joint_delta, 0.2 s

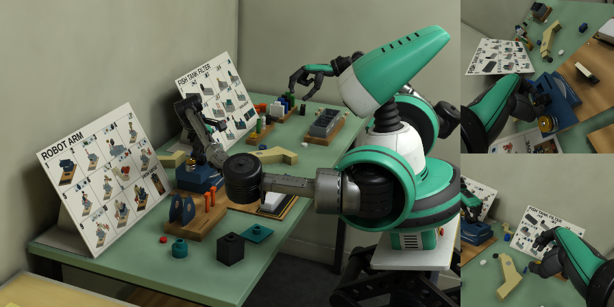R joints 139 117 -95 122 104 -56 8, 452 -413 235, 39 34 -85, 91 1 42, 32, tips 14 23 124, 24 70 125, 6 70 125, -10 40 66, -21 39 60. L joints 101 13 -70 59 97 -71 -52, 645 -50 120, 20 0 -98, 2 100 0, 7, tips 15 -31 124, 15 -61 125, 7 -45 62, -10 -43 56, -22 -42 51. Torso joints 146. Base. Camera -121 1502 910, 36 -84 -41, -92 -40 2

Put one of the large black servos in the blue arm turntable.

R500500500500500500500501t500500500m500500500r500500500l500500500 L494501499503497505499493t501489497i502511497m500500500r500500500l500500500 B500500500
